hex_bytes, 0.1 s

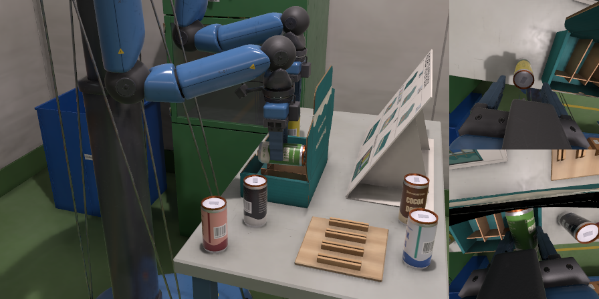R 113 479 1034, 3 100 1, -28 2 -96, 49. L 176 465 1309, -1 100 -1, -35 -1 -94, 76. Base. Camera 1447, -1 42 91, 100 2 0

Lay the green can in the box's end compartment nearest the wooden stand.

81D80E81D7F77F483A857800800800800800800319800800800
